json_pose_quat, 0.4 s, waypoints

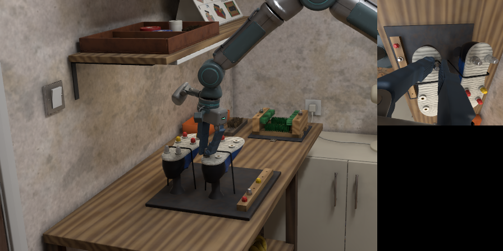R 699 -60 989, 13 -5 -99, 82 -55 14, 14. Camera 476 1542 1557, 16 -94 -29, -99 -15 -5
{"arm": {"position": [0.699, -0.060, 0.989], "rotation": [0.054, 0.879, 0.471, 0.047], "gripper": 0.014}}

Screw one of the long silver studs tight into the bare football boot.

{"arm": {"position": [0.695, -0.063, 0.988], "rotation": [0.048, 0.991, 0.117, 0.044], "gripper": 0.009}}
